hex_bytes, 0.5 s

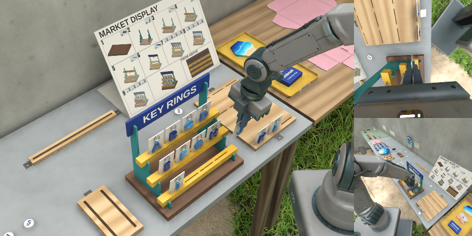R 182 946 916, -11 99 7, 66 13 -74, 3. Base. Camera 1895, 0 71 70, 100 0 0

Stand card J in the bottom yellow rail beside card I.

1F98607D48AA7737F1FF6800800800
